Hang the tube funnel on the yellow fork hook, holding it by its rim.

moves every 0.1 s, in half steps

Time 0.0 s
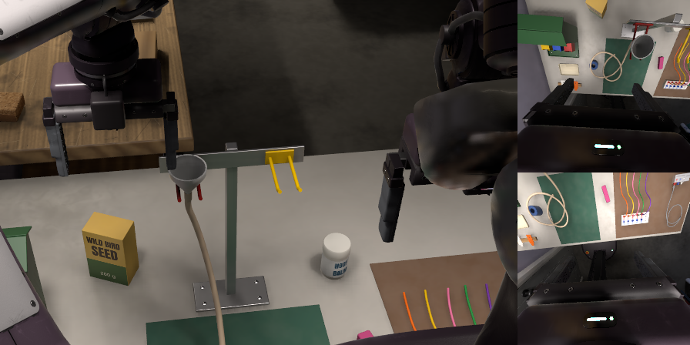C541 R548630379500600500599500513110e620560356 L462641413500600500599500513110e441563340

R502500496 L502498496500500500474
L507500504502500501500
R501498498 L517502511504500500500
R501498498 L529504523509498500500
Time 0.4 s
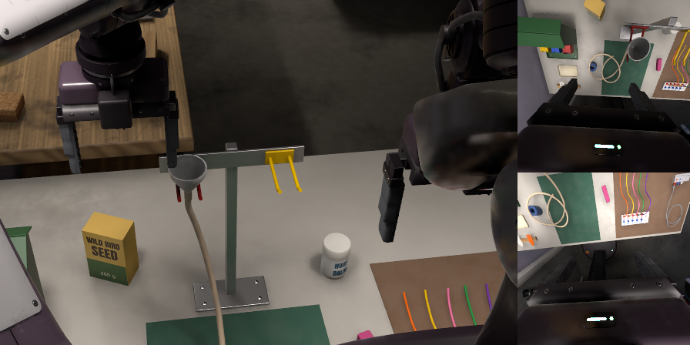C541 R548630379500600500599500513110e620560356 L465642415500600502599500513090e442563341

L544506537514498503500
L553508546516498504500
L555508547516498504500
L546506538514498503500
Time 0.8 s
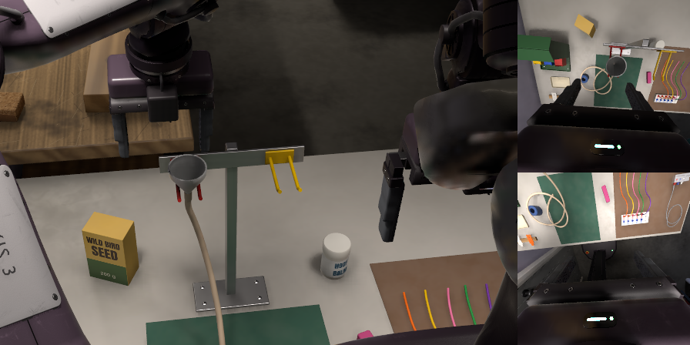C541 R548630380500600500599500513110e619560356 L476644425497599514599501515084e447565346

L532504525511498501500
L516502512
L505498503503500499500
hold
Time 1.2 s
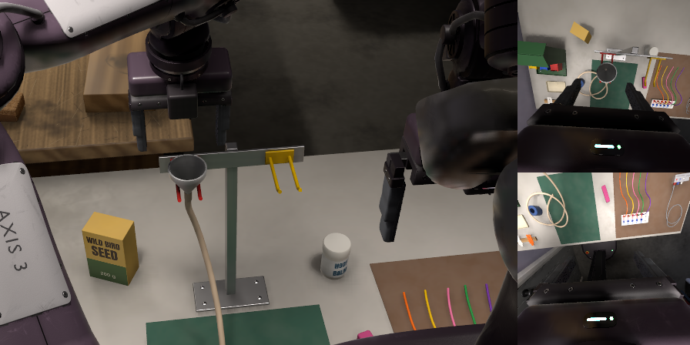C541 R548630379500600500599500513110e620560356 L479644429497598517599500516084e449566348

hold
hold
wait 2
L498498495
hold
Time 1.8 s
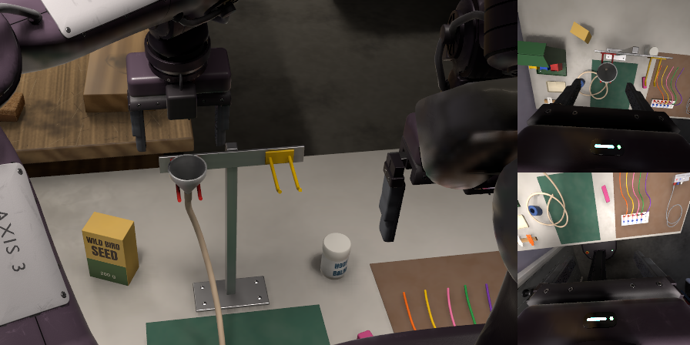C541 R548630380500600500599500513110e620560356 L479644428497598517599500516084e449566348

L500498496
hold
hold
L502512501500500500486
L503526504
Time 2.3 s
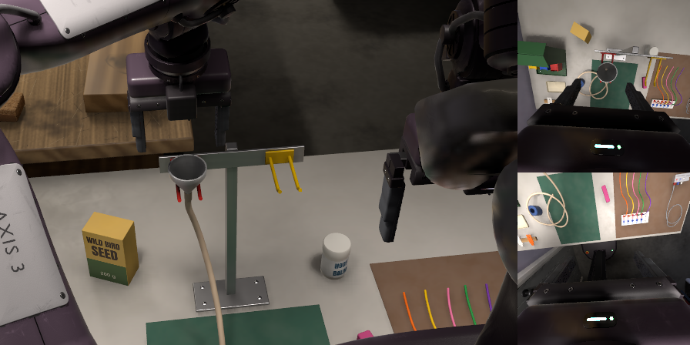C541 R548630379500600500599500513110e620560356 L479644428497598517599500516084e448567348

L503546508
L505560513e500540531
L505558512e497546532
L504546509e498542526
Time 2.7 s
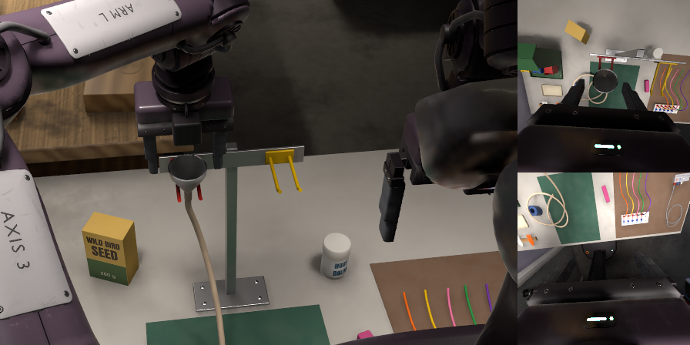C541 R548630380500600500599500513110e620560356 L480657431497599517599500516070e448574354

L502534505
L501524503
L502510501
L502502496
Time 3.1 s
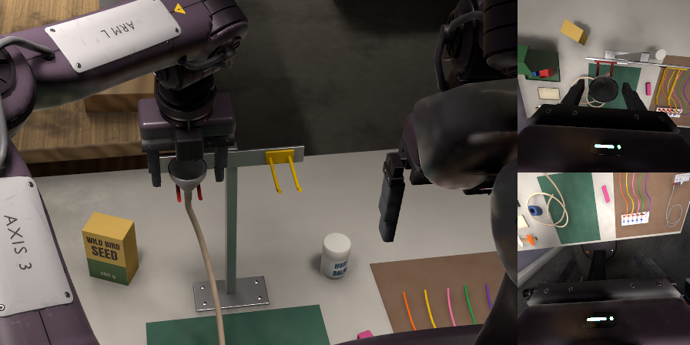C541 R548630379500600500599500513110e620560356 L480663433497599517599500516070e448578356

hold
hold
L499500497500500500460
L499500497500500500460
L499498497500500500460
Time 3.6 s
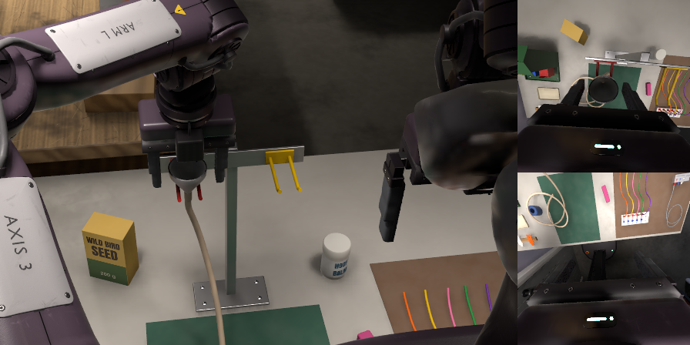C541 R548630380500600500599500513110e619560356 L480663433497598517599500516070e447578356

hold
L502498496500500500460
L502498496500500500460
L502498496500500500490
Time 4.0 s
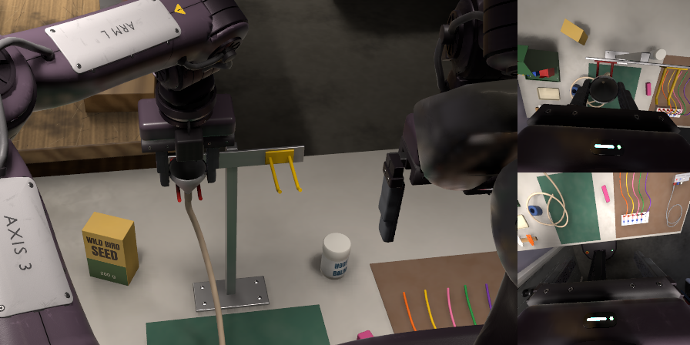C541 R548630379500600500599500513110e619560356 L480663433497599517599500516049e448578356

L502488496500500500490
L501476494500500500490
L503472481
L504476464
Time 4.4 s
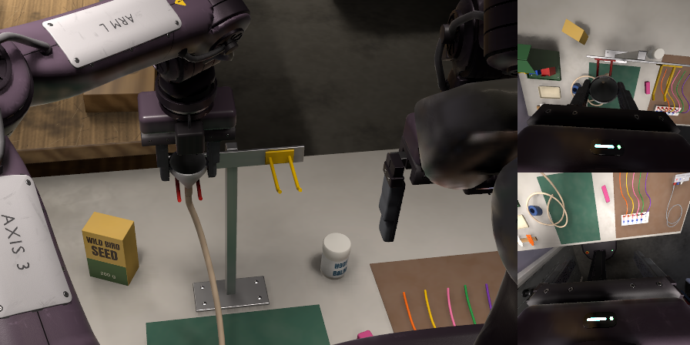C541 R548630380500600500599500513110e619560356 L481659431497599517599500516049e447576355

L505484449
L511494441
L528498447
L547500459e511492501
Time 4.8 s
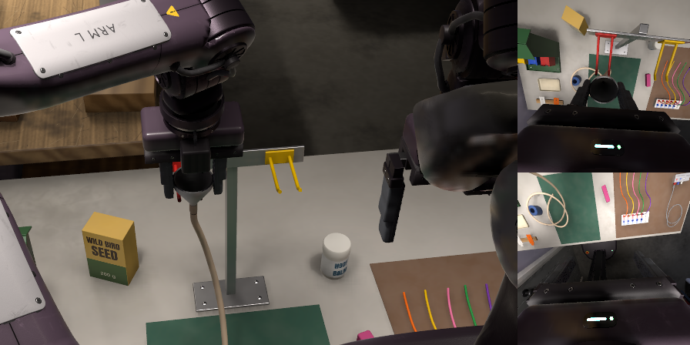C541 R548630379500600500599500513110e620560356 L483657421497598517599500516049e441575350

L568500480e536492518
L583498499e556496530
L589498509
L586498511
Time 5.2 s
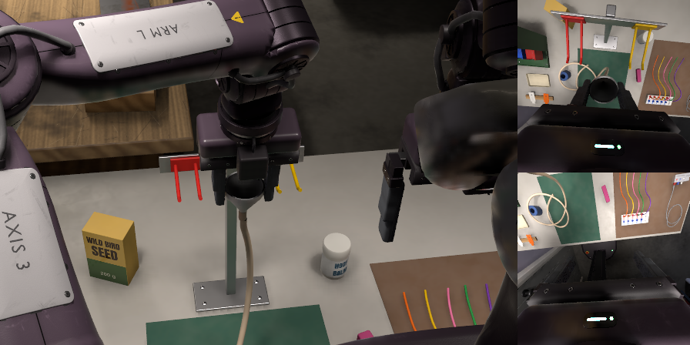C541 R548630379500600500599500513110e619560356 L499657419497599517599500516049e452573355

L575498515
L559496520
L531498522
L509498522
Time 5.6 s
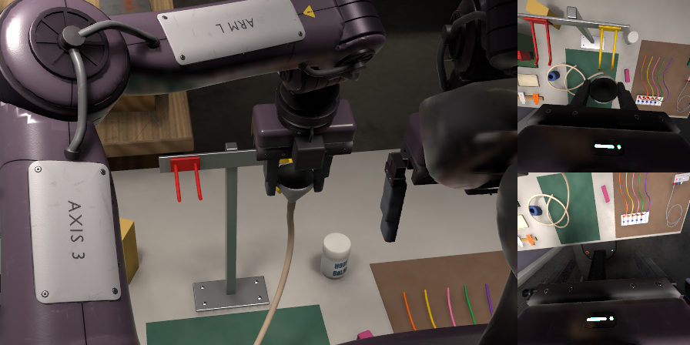C541 R549630379500600500599500513110e619560356 L514657424497599516599501516049e464575360

L498498513
hold
hold
hold
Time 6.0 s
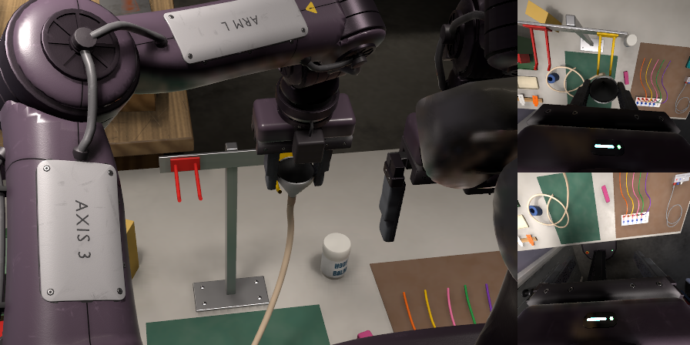C541 R548630380500600500599500513110e620560356 L514657426497599517599500516049e465575361

hold
hold
hold
hold
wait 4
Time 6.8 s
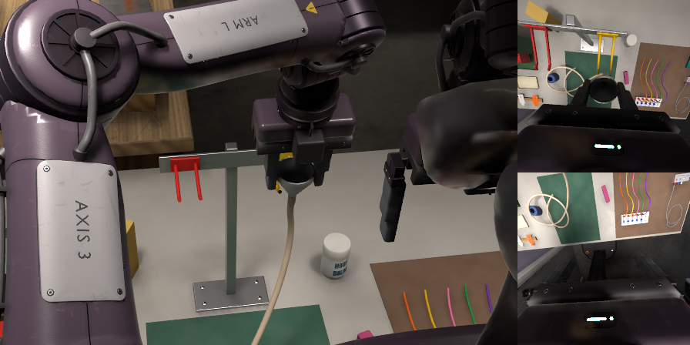C541 R548630379500600500599500513110e620560356 L514657426497599517599500516049e465575361

L496498512
L494498526e521504506
L492500538e531508509
L491502549e538516512
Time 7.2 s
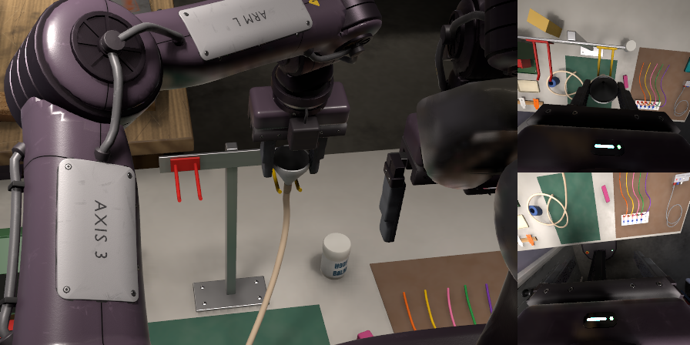C541 R548630379500600500599500513110e619560356 L513657433497599516599500516049e469576362

L494514539
L496524525
L496524509
L498516499
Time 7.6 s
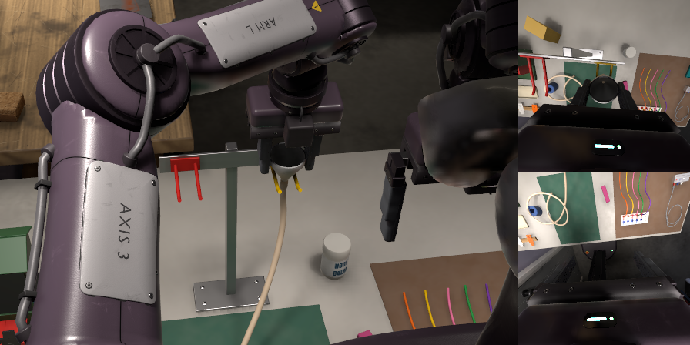C541 R549630380500600500599500513110e620560356 L512662439497599517599500516049e474580364

L497508496
hold
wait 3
L498498495500500500540
L498498495500500500540
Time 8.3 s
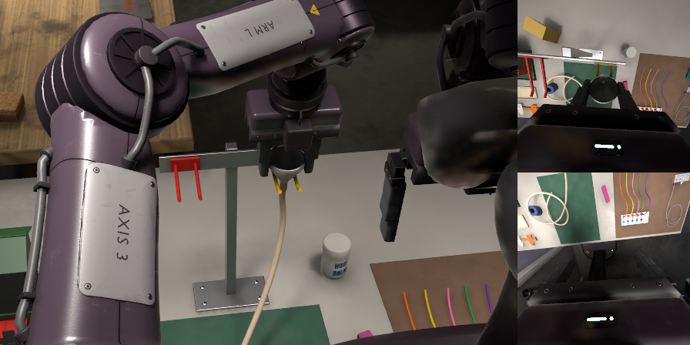C541 R549630380500600500599500513110e620560356 L512663439497599517599500516049e473581364

L497498496502500501540
L499498497502500501540
L499498497501500498540
L497500496501500498540
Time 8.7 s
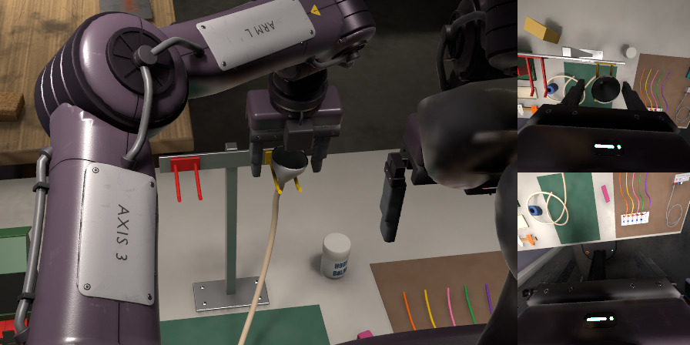C541 R549630379500600500599500513110e620560356 L512663439497598517599501515070e473581364

L497500496500500500533
hold
hold
hold
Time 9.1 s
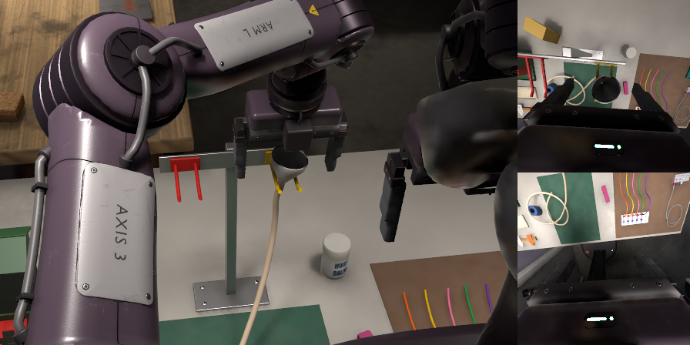C541 R549630380500600500599500513110e620560356 L512663439497598517599500515110e473581364

L498496495
L499488493
L499476493
L498458490
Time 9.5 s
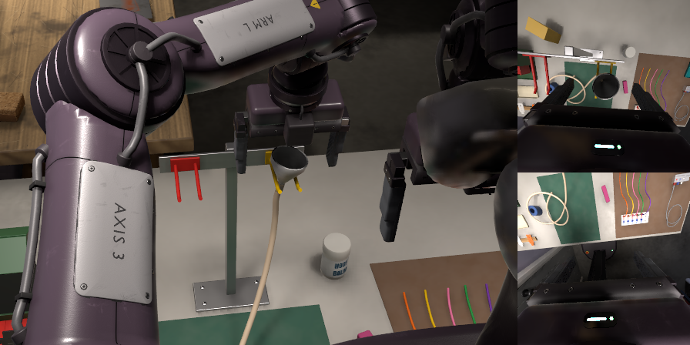C541 R548630380500600500599500513110e620560356 L512659438497598517599500515110e473579364

L500442487
L501430485
L501426485
L501432485e521470481
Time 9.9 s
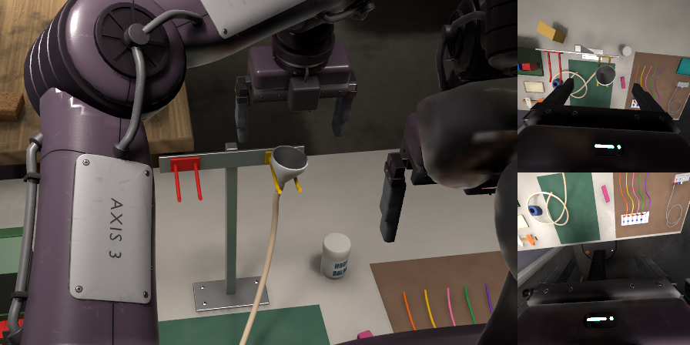C541 R549630379500600500599500513110e620560356 L513644435497598517599500515110e473573360

L501442485e521474484
L499458488e519482489
L499474493e515488492
L497488496
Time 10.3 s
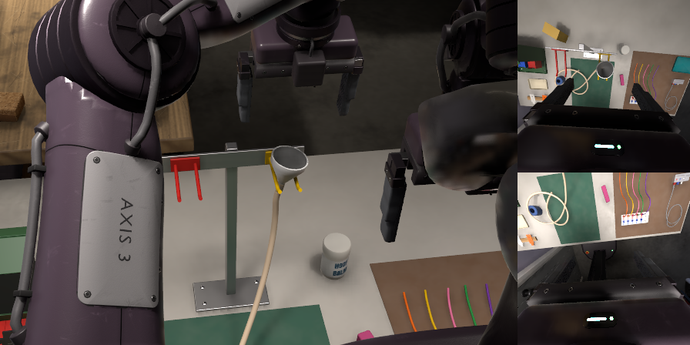C541 R549630379500600500599500513110e619560356 L513636434497598517599500515110e476567357

L497496496
hold
hold
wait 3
L496498496
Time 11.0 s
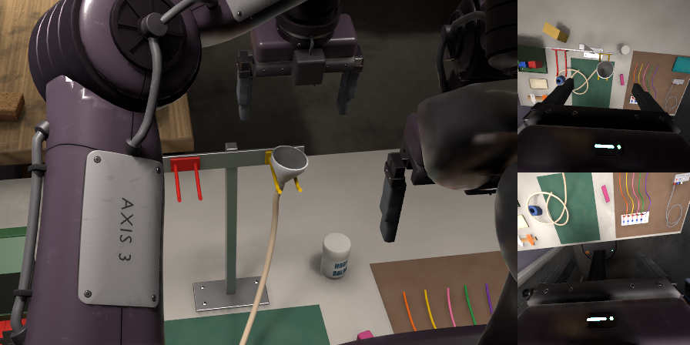C541 R549630379500600500599500513110e619560356 L513636434497598517599500515110e476567356

hold
hold
hold
hold
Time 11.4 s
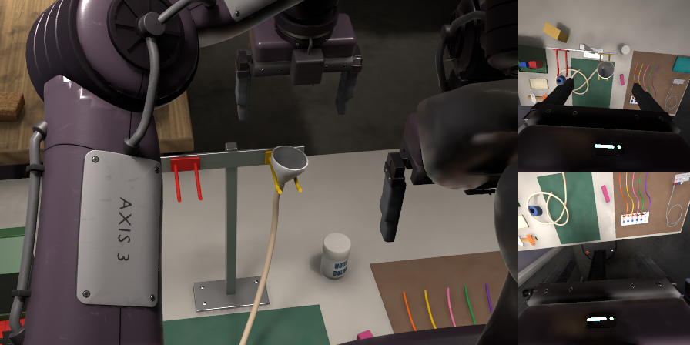C541 R548630380500600500599500513110e619560356 L513636434497598517599500515110e476567356

hold
hold
hold
hold
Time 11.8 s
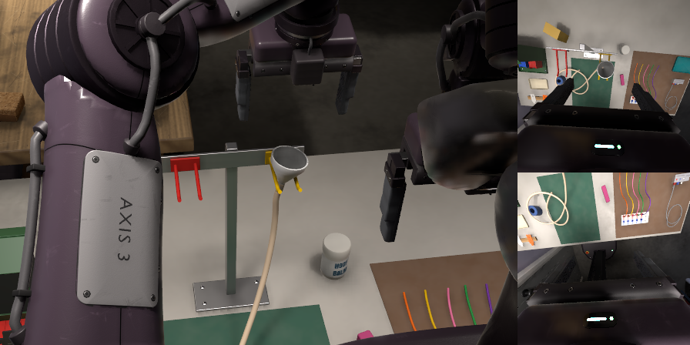C541 R549630380500600500599500513110e619560356 L513636434497598517599500515110e476567356

done
